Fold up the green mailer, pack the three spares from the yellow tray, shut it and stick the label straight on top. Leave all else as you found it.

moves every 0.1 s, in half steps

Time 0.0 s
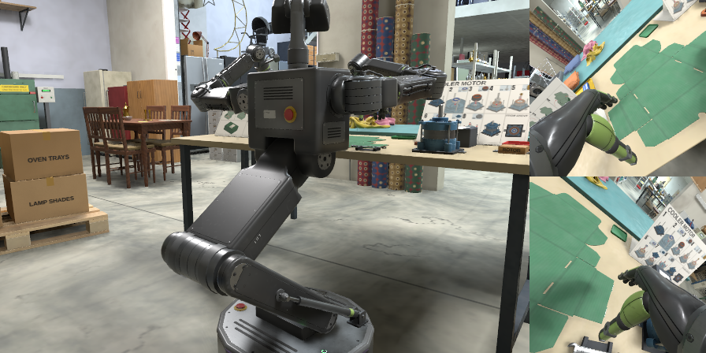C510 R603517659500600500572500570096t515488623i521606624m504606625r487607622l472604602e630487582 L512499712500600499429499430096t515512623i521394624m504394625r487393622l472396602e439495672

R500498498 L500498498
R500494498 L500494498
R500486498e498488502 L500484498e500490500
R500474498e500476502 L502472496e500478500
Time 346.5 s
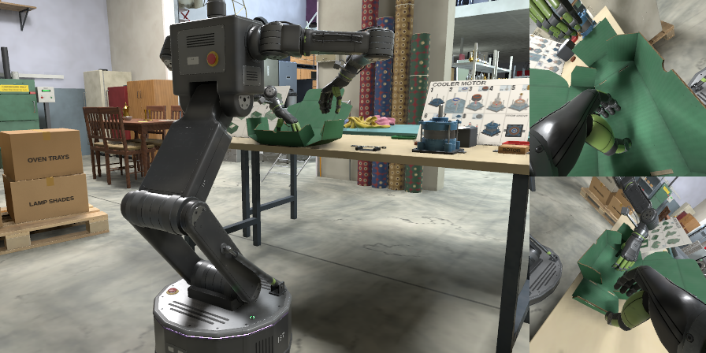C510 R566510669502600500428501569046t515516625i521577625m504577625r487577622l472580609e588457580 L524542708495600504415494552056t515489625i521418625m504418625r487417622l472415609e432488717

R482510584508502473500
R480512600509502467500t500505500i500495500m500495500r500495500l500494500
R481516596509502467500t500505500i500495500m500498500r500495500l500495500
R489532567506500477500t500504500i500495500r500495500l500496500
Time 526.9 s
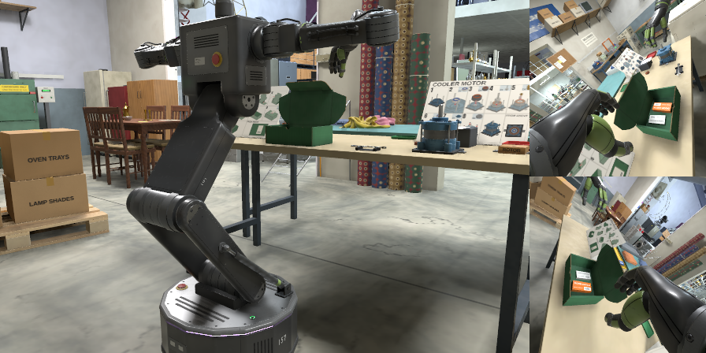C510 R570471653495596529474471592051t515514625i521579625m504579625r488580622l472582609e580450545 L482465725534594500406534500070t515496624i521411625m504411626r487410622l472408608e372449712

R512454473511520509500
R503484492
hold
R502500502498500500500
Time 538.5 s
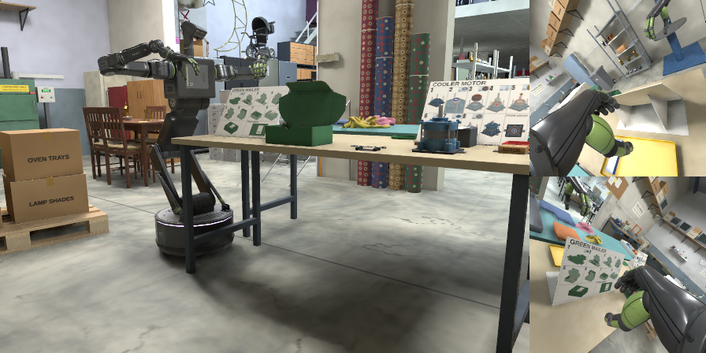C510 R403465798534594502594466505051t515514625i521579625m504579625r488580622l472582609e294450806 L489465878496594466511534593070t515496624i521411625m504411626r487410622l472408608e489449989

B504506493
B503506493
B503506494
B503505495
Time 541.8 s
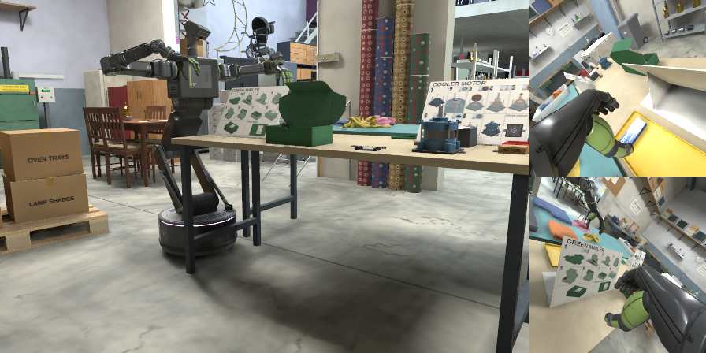C510 R405465798534594501594466502051t515514625i521579625m504579625r488580622l472582609e295450810 L526480850499598482455515588073t515497624i521409625m504409625r487409622l472407608e509443957

L568576447510464503500
L555594456506470504500
L547604462506474504500e505528431
L546608466506476502500e501532434
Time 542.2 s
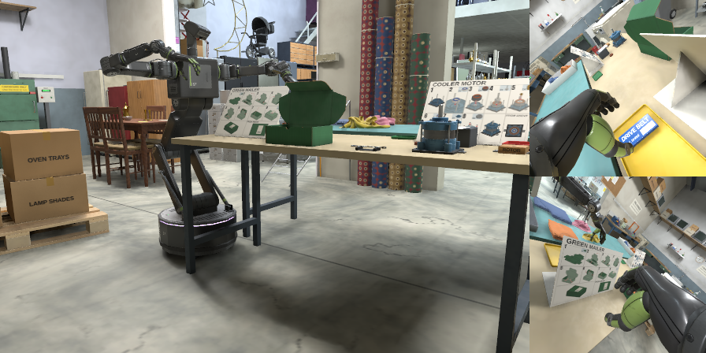C510 R405466798534594501594466502051t515514625i521579625m504579625r488580622l472582609e295450810 L539500840498599489435507576073t515497624i521409625m504409625r487409622l472407608e512448940

L544610467506478502500e498538428
L540602467504478502500
L525564480502486500500
hold
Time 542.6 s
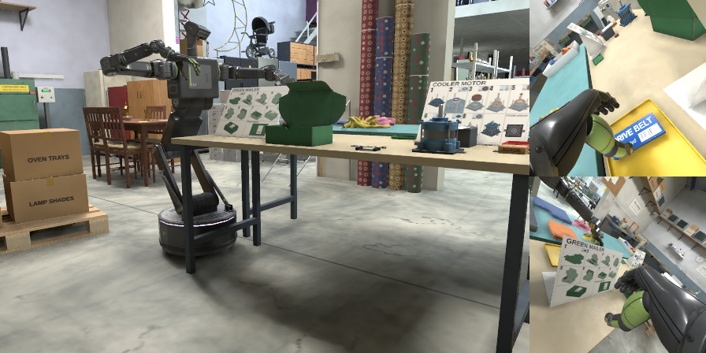C510 R405466798534594501594466502051t515514625i521579625m504579625r488580622l472582609e295450810 L547520834498600493425503566073t515497624i521409625m504409625r487409622l472407608e511455927

L500500502
hold
L500504502
L498528502500498500500
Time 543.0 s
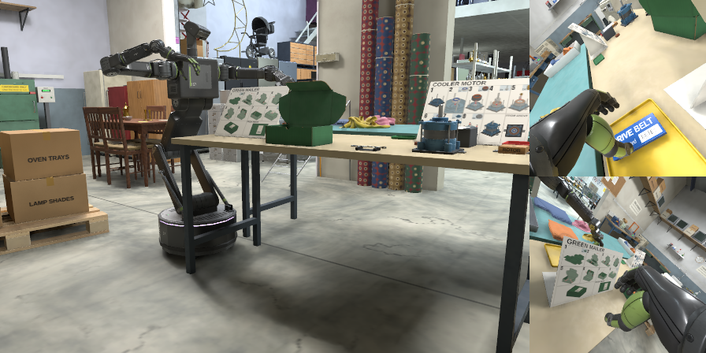C510 R404465798534594501594466502051t515514625i521579625m504579625r488580622l472582609e295450810 L547521834499600492425504566073t515497624i521409625m504409625r487409622l472407608e511456927

L496554504
L496562504500498500500
L496556504
L496546504500498500500
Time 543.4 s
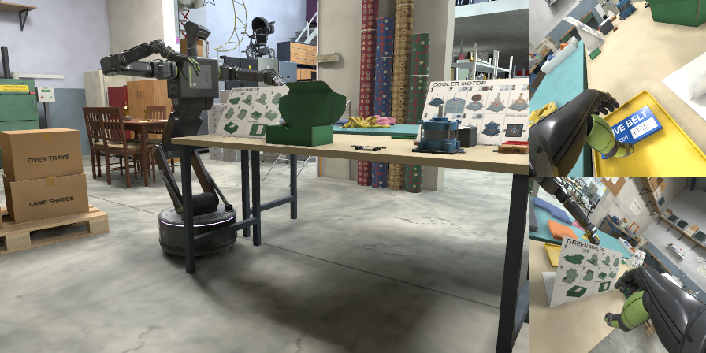C510 R405466798534594501594466502051t515514625i521579625m504579625r488580622l472582609e295450810 L546533834498600493424504565073t515497624i521409625m504409625r487409622l472407608e510462925

L498536502e495514488
L498530502e495510490
L500526502e495512492
L500516502
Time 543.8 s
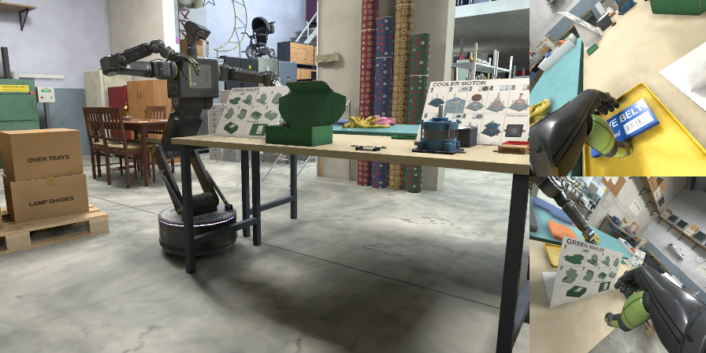C510 R405465798534594501594466502051t515514625i521579625m504579625r488580622l472582609e295450810 L546540834498600493424503564073t515497624i521409625m504409625r487409622l472407608e509465923

hold
hold
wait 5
L500496502t500494500i500506500m500505500r500505500l500505501
hold
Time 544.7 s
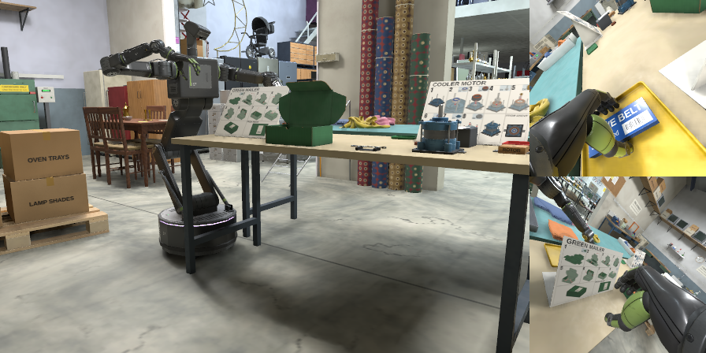C510 R405465798534594501594466502051t515514625i521579625m504579625r488580622l472582609e295450810 L546542834498600493424504564071t515496624i521411625m504410626r487410622l472409609e509465923

L500498502t500494500i500506500m500505500r500505500l500506501
Lt500495500i500506500m500505500r500505500l500505500
Lt500495500i500506500m500505500r500505500l500505500
Lt500501500i500505500m500505500r500505500l500504500
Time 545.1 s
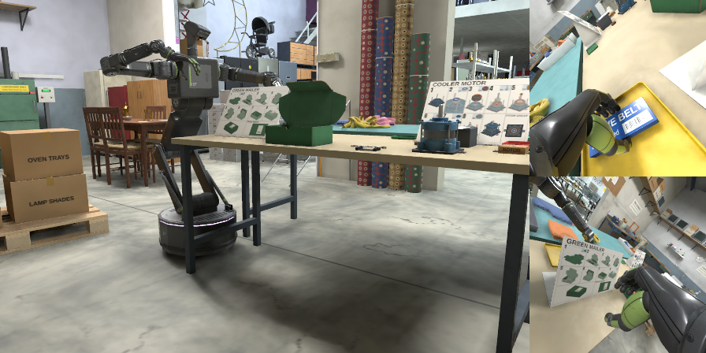C510 R405465798534594501594466502051t515514625i521579625m504579625r488580622l472582609e295450810 L547542834498600493424504564056t515489624i521419625m504417626r487417622l472417609e509465923

Li500505500m500505500r500505500l500505500
Li501500500m500505500r500505500l500505500
Li500499500m500505500r500505500l500504500
Lm500506500r500505500l500505500
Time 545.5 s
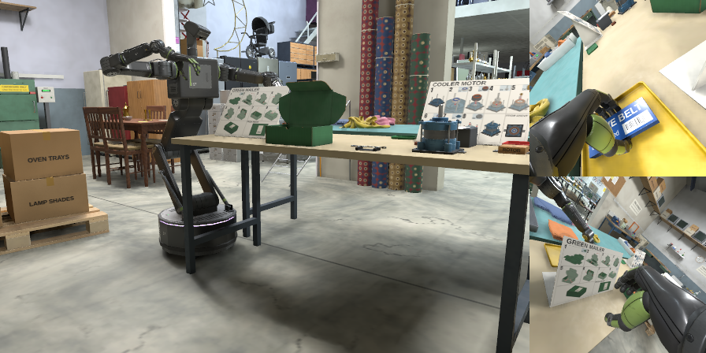C510 R405465798534594501594466502051t515514625i521579625m504579625r488580622l472582609e295450810 L547542834498600493424504564055t515491624i521421625m504422626r487422622l472422609e509465923

Lt500497500i500501500m500501499r500504500l500502500
Lt500490500i500504500m500500499l500501500
Lt501482499i500508499m500502499
Lt500480498i500508499m500504499r500503499
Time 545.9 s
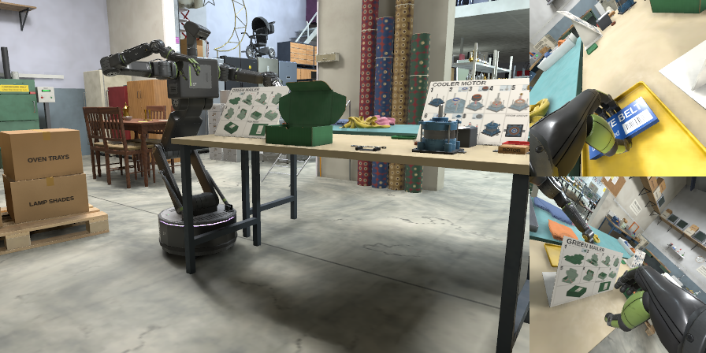C510 R405465798534594501594466502051t515514625i521579625m504579625r488580622l472582609e295450810 L546542834498600493424503565051t516489624i521423625m504423625r487425622l472425609e509465923

Lt500483498m500505499
Lt500482498i500509499m500508499l500502500
hold
Lt499482498m500507499
hold
L498482502
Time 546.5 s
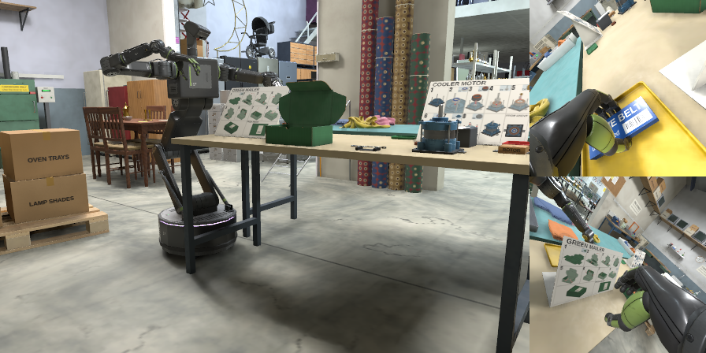C510 R405466798534594501594466502051t515514625i521579625m504579625r488580622l472582609e295450810 L546542834498600493424503564049t516489624i521424625m504424626r487425622l472427609e509465923

L498456502
L498424504
L496398504498502500500
L489384511498506500500e509442535
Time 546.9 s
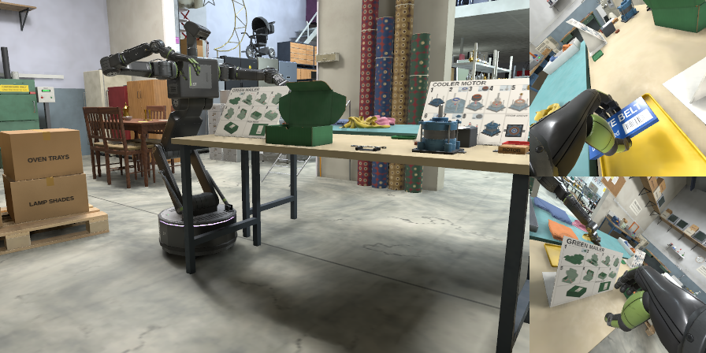C510 R405465798534594501594466502051t515514625i521579625m504579625r488580622l472582609e295450810 L546524835499600492424504565049t516489624i521424625m504424626r487425622l472427609e510459927

L476382522498514498500e510444549
L464384531496520496500e505452564
L459386535494524496500e501456568
L457386537494526496500
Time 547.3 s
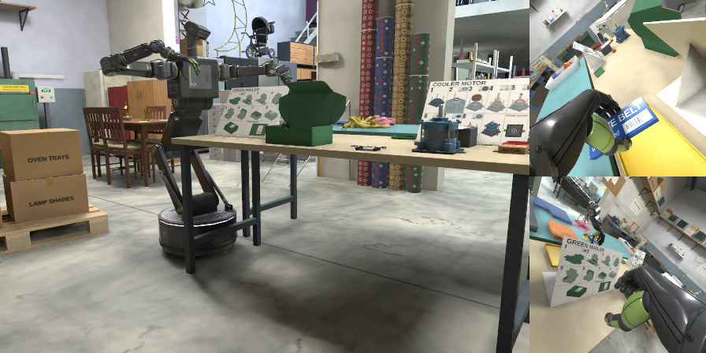C510 R405465798534594501594466502051t515514625i521579625m504579625r488580622l472582609e295450810 L539499841500599488435509576049t516489625i521424625m504424626r487425622l472427609e512448940

L455388540494526496500
L447404546494530496500
L432424557490536495500
L419442568487542493500t498481498
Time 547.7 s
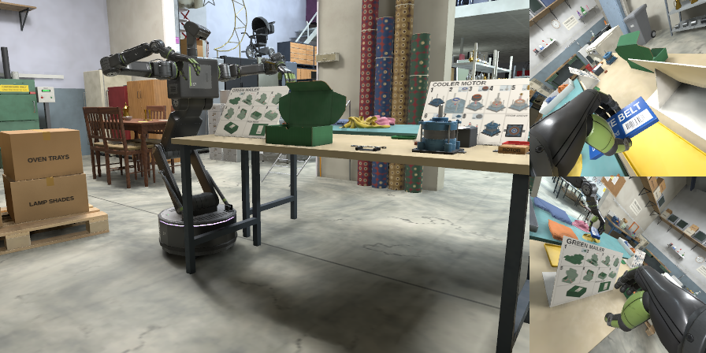C510 R405466798534594501594466502051t515514625i521579625m504579625r488580622l472582609e295450810 L528481850501598482452516586049t516489625i521424625m504424626r487425622l472427609e510444956

L412454577487548493500
L410460579487550493500
L408460579485550493500
L408460577485548493500
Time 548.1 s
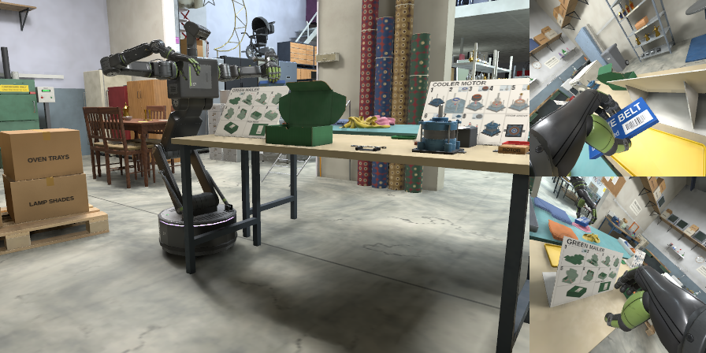C510 R405465798534594501594466502051t515514625i521579625m504579625r488580622l472582609e295450810 L506470868499596471491529595049t515489625i521424625m504424626r487425622l472427609e502448977

L408460577487550491500
L428470560489540493500
L466484529
hold
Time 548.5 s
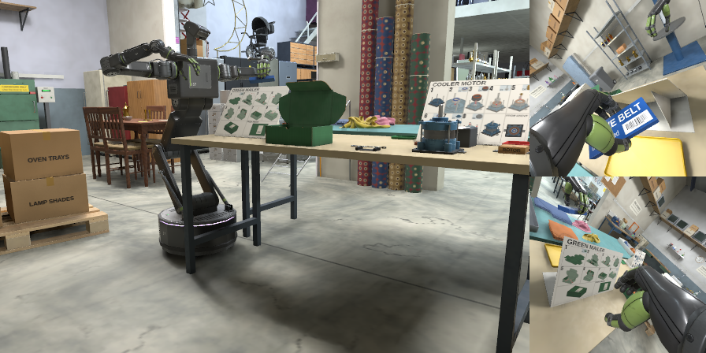C510 R404465798534594501594466502051t515514625i521579625m504579625r488580622l472582609e295450810 L494465878496594466513534593049t515489625i521424625m504424626r487425622l472427609e495450988

L500500498
hold
L500498500500502502500 B499499501
B497495506
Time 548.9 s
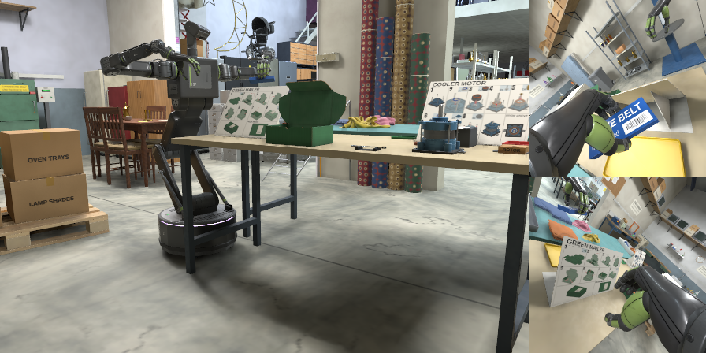C510 R405465798534594501594466502051t515514625i521579625m504579625r488580622l472582609e295450810 L494465878495594466513534593049t515489625i521424625m504424626r487425622l472427609e495450988

L498498500500500500500 B494489512
B491483518
B488477524
B486472531
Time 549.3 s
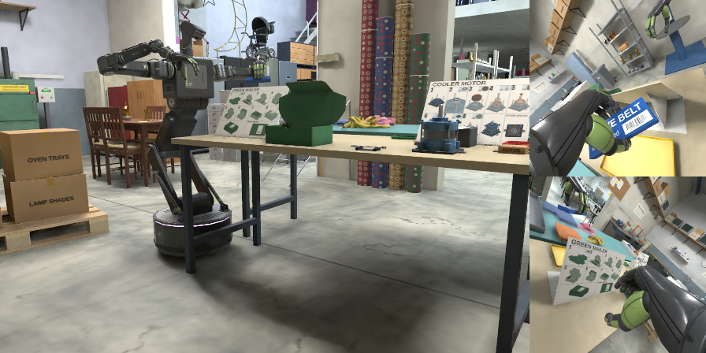C510 R403465797534594503594466508051t515514625i521579625m504579625r488580622l472582609e293450803 L487465882497594466507534594049t515489625i521424625m504424626r487425622l472427609e484450992

B483467536
B480462541
B478457546
B477452551
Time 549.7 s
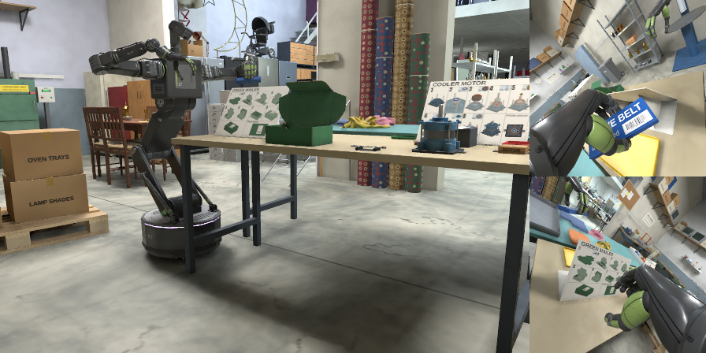C510 R399465796533594507592466520051t515514625i521579625m504579625r488580622l472582609e289450788 L471465891502594466495534594049t515489625i521424625m504424626r487425622l472427609e455450998

B475448555
Lt500481498r501503500 B473445558
L498498498 B472442562
B471440565
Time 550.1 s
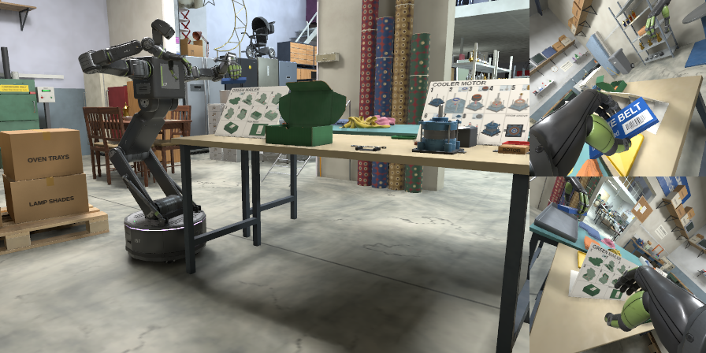C510 R393465792531594513587466537051t515514625i521579625m504579625r488580622l472582609e287450765 L447465899508594467478534591049t515489625i521424625m504424626r488425622l472427609e413450999

B470438567
B470436568
B469435569
B469435570
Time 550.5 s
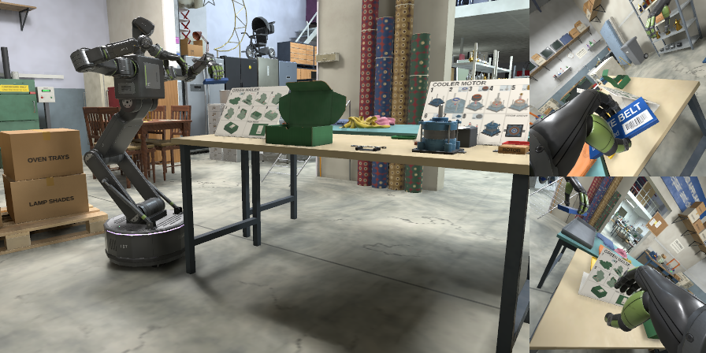C510 R388465786528594520577466554051t515514625i521579625m504579625r488580622l472582609e291450738 L419465902515594469459534585049t515489625i521424625m504424626r488425622l472427609e364450996

B469435569
B469435568
B470436568
B471439566
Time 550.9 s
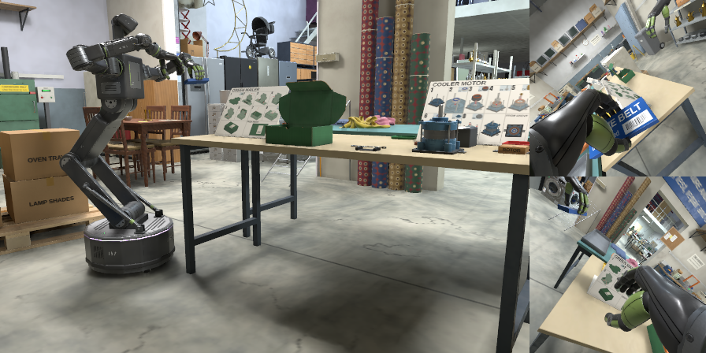C510 R384465779523594525564466569051t515514625i521579625m504579625r488580622l472582609e299450712 L390465899521594473443534574049t515489625i521424625m504424626r488425622l472427609e317450979

B472441563
B473443560
B474447557
B475451553
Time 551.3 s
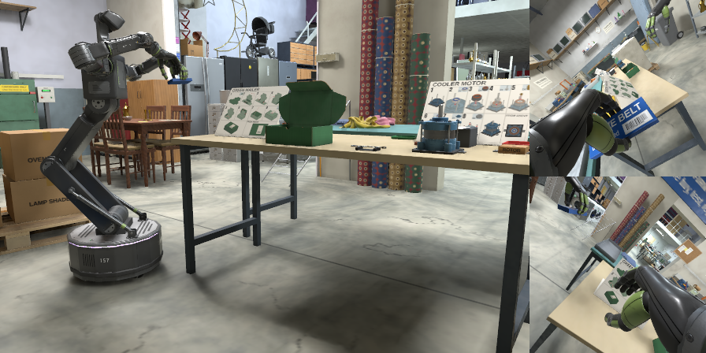C510 R383465773518594529550466579051t515514625i521579625m504579625r488580622l472582609e311450691 L366465892526594477430534563049t515489625i521424625m504424626r488425622l472427609e279450957

Lt501481498i499508499r500504499 B478455548
B480460543
B482465538
B484470533
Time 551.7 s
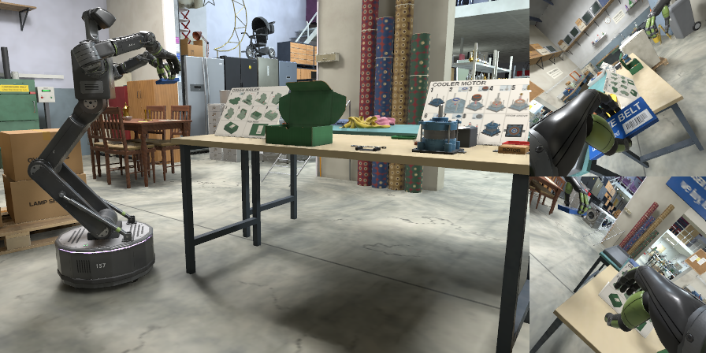C510 R382465768514594531540466585051t515514625i521579625m504579625r488580622l472582609e322450678 L351465884528594481423534553049t516489625i520424625m504425626r487425622l472427609e255450937

B487475528
B490480522
B493486515
B495492508
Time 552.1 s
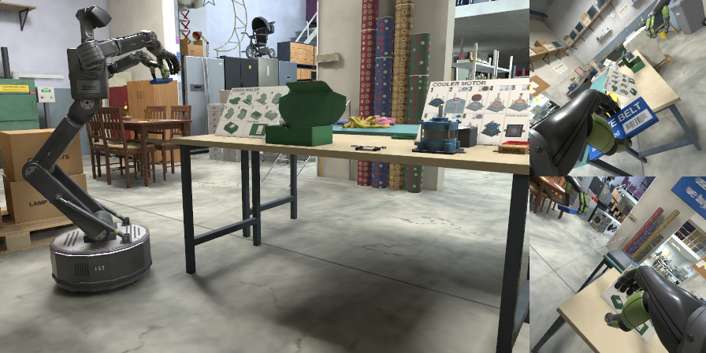C510 R382465766512594532535466587051t515514625i521579625m504579625r488580622l472582609e328450671 L344465880529594482420534549049t516489625i520424625m504425626r487425622l472427609e243450925

hold
B500497501
Lt499481497m501506499 B502494502
B502489503
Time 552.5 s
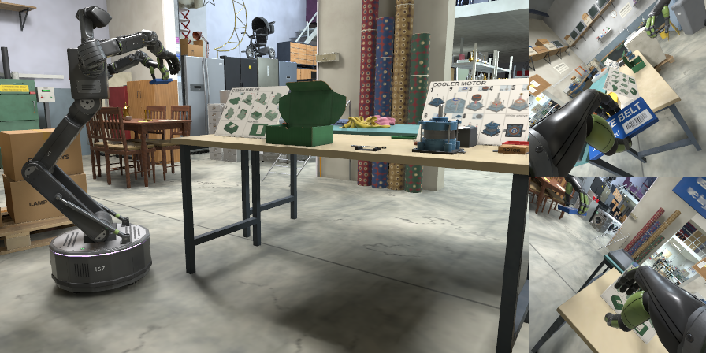C510 R383465767512594532534466588051t515514625i521579625m504579625r488580622l472582609e330450670 L344466880529594482419534548049t516489625i520424625m504424626r487425622l472427609e243450923

B503485504
B503481505
B504477507
B504473508
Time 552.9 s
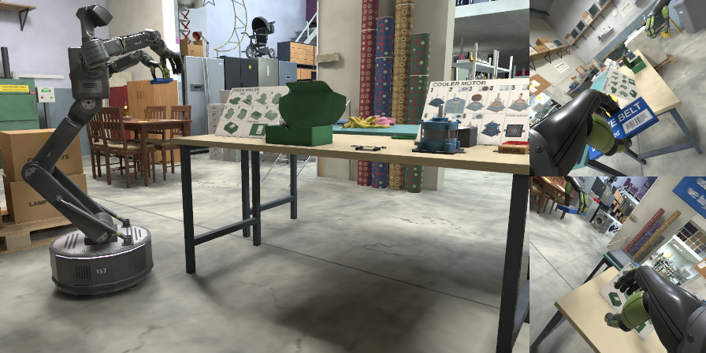C510 R388465760512594532533466588051t515514625i521579625m504579625r488580622l472582609e335450664 L347465873530594483419534547049t516489624i520424625m505424626r487425622l472427609e245450916

B505470509
B506466509
B507462511
B507459512
